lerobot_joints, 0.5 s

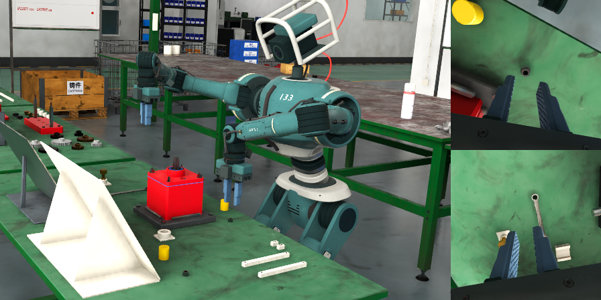R joints 99 62 -78 103 -80 108 -137, 432 -311 243, 0 1 -100, 0 100 1, 20. L joints 102 35 -112 123 90 -72 98, 349 111 70, 0 1 -100, -21 98 1, 30. Torso joints 348. Base. Camera 1423 1582 654, -56 -80 -23, -82 56 6
{"right_j1.pos": 99.4, "right_j2.pos": 61.8, "right_j3.pos": -78.3, "right_j4.pos": 103.0, "right_j5.pos": -80.4, "right_j6.pos": 107.9, "right_j7.pos": -136.5, "right_grip.pos": 18, "left_j1.pos": 101.9, "left_j2.pos": 35.3, "left_j3.pos": -112.0, "left_j4.pos": 123.0, "left_j5.pos": 90.3, "left_j6.pos": -72.5, "left_j7.pos": 97.8, "left_grip.pos": 27, "t1.pos": 348.0, "forward.pos": 0.0, "left.pos": 0.0, "turn_left.pos": 0.0}

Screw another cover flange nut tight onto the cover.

{"right_j1.pos": 99.4, "right_j2.pos": 61.8, "right_j3.pos": -78.3, "right_j4.pos": 103.1, "right_j5.pos": -80.4, "right_j6.pos": 107.9, "right_j7.pos": -136.4, "right_grip.pos": 18, "left_j1.pos": 95.8, "left_j2.pos": 34.0, "left_j3.pos": -115.4, "left_j4.pos": 120.1, "left_j5.pos": 83.2, "left_j6.pos": -68.8, "left_j7.pos": 98.4, "left_grip.pos": 27, "t1.pos": 348.0, "forward.pos": 0.0, "left.pos": -0.2, "turn_left.pos": 0.0}
